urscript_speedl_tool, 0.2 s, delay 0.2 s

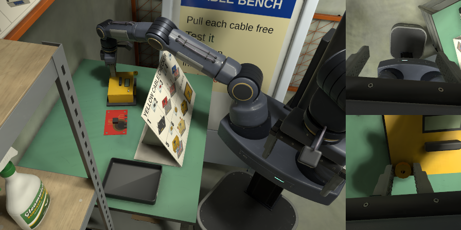R -246 902 1084, 1 100 0, 8 0 -100, 32. L 252 477 299, 0 100 0, -75 0 66, 110. Base. Camera 987, 3 74 67, 100 -4 0

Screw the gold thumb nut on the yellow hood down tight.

speedl(in_tool([-0.001, 0.000, 0.001, 0.01, 0.00, -2.11]), a=5) # right
rq_move(181) # right
speedl(in_tool([0.000, 0.000, 0.000, 0.00, 0.00, 0.00]), a=5) # left
rq_move(0) # left
set_base([0.000, 0.000, 0.00])
